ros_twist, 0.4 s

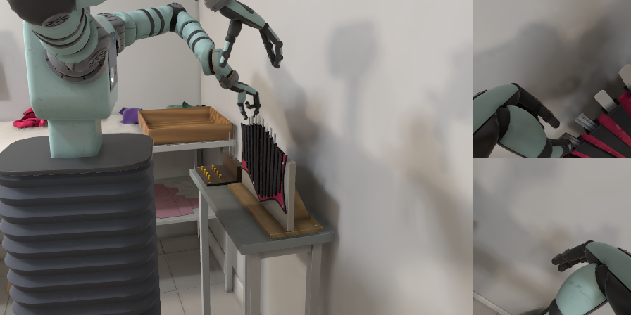R 359 -335 483, 0 0 -100, 100 0 0, 81, tips 13 -10 103, 18 89 104, 3 90 105. L 460 225 259, 9 -4 -99, -96 -26 -8, 9, tips 13 -24 105, 13 -55 105, 6 -36 62. Base. Camera 201 -1249 581, 14 95 -29, 99 -15 0

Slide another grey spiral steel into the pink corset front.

right_twist: {linear: {x: 0.000, y: 0.000, z: 0.000}, angular: {x: 0.00, y: 0.00, z: 0.00}}
right_gripper: {position: 0.081}
right_thumb: {thumb_x: 0.000, thumb_y: 0.000, thumb_z: 0.000}
right_index: {index_x: 0.000, index_y: 0.000, index_z: 0.000}
right_middle: {middle_x: 0.000, middle_y: 0.000, middle_z: 0.000}
left_twist: {linear: {x: 0.043, y: 0.112, z: 0.069}, angular: {x: -0.06, y: -0.02, z: 0.00}}
left_gripper: {position: 0.009}
left_thumb: {thumb_x: 0.000, thumb_y: 0.000, thumb_z: 0.000}
left_index: {index_x: 0.000, index_y: 0.000, index_z: 0.000}
left_middle: {middle_x: 0.000, middle_y: 0.000, middle_z: 0.000}
cmd_vel: {linear: {x: 0.000, y: 0.000}, angular: {z: 0.000}}
